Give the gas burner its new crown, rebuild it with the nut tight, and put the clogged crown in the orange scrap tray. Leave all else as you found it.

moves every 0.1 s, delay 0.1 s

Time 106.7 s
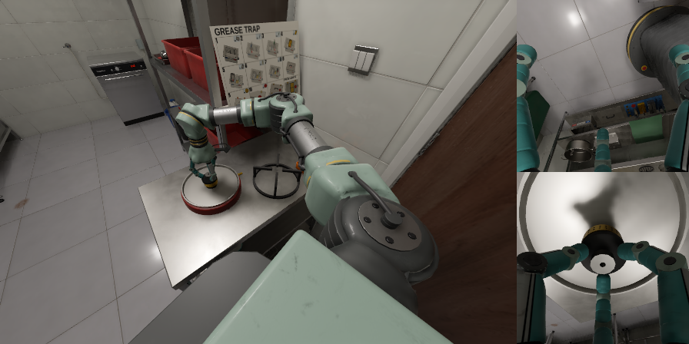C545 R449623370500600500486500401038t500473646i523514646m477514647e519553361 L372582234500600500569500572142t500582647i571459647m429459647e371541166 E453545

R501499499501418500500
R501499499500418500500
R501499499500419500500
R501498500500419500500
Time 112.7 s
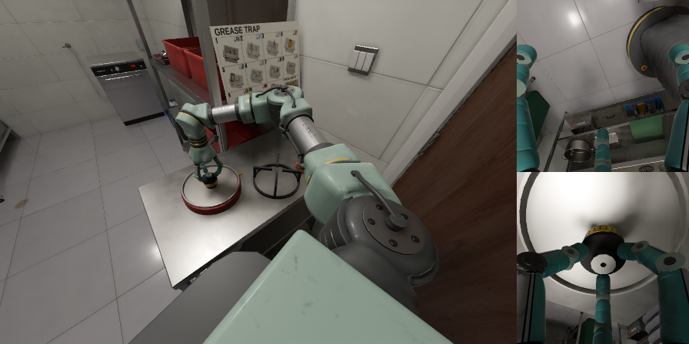C545 R449623370500600500569500428038t500473646i523513646m477514646e518551361 L372582234500600500569500572142t500582647i571459647m429459647e371541166 E453545

R501499499500418500500
R501499500500418501500
R501499499500419500500
R502498500500419500500
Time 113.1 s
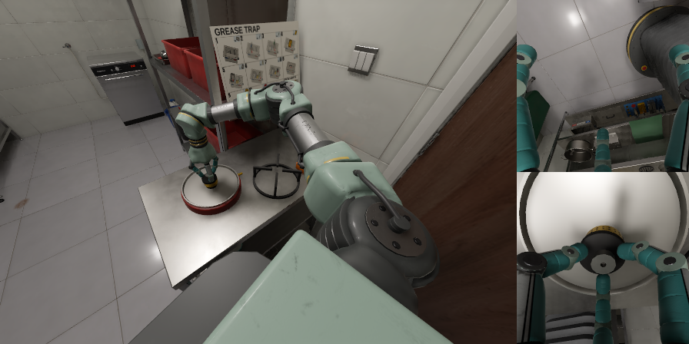C545 R449623370500600500600500509038t500473646i523513646m477514646e517548361 L372582234500600500569500572142t500582647i571459647m429459647e371541166 E453545

R501498499500418500500
R502499500500418500500
R501499500500418500500
R501499500500418500500
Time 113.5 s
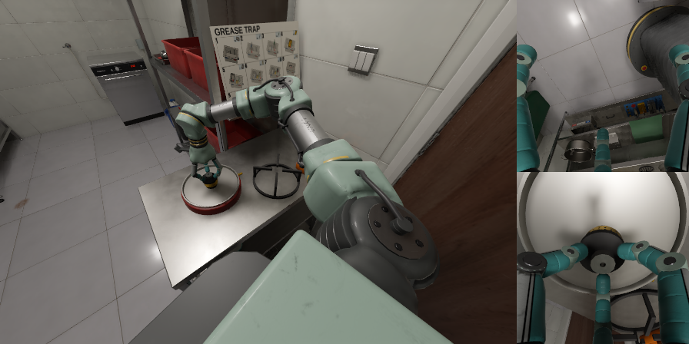C545 R449623370500600500555500583038t500473646i523513646m477514646e517545360 L372582234500600500569500572142t500582647i571459647m429459647e371541166 E453545

R501499499500418500500t500504500i497498500m503498500
R501498499500418500500i496498500m504497500
R501498499500422500500t500504500
R501499499500443500500t500504500i496498500m504497500
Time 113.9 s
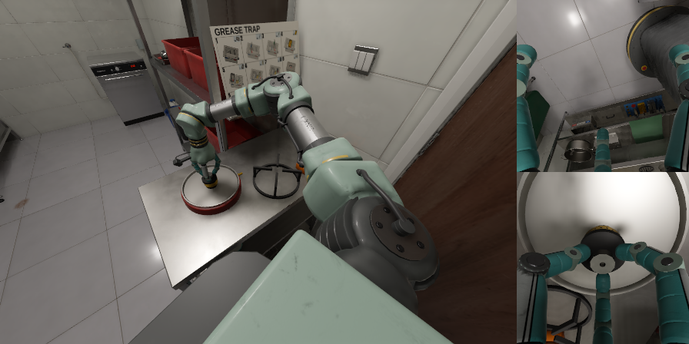C545 R449623370500600500469500595032t500476646i521512646m479512647e516543360 L372582234500600500569500572142t500582647i571459647m429459647e371541166 E453545

Rt500504500i496498500m504498500
R501499500t500504500i496498500m504498500
Rt500504500i496498500m501500500
Rt500502499i497498499m504498498
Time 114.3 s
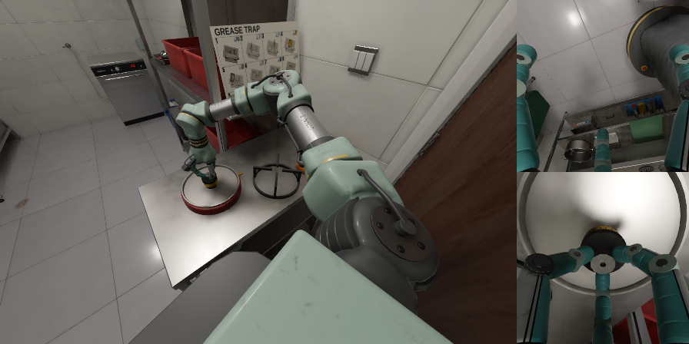C545 R449623370500600500436500577025t500480647i517510647m482510647e516542360 L372582234500600500569500572142t500582647i571459647m429459647e371541166 E453545

Rt500508496i490494494m512494494
R501499500500504500500t500511495i486492492m516491492
R501498499500524500500t500511495
R501498499500549500500m514492493
R501498499500568500500
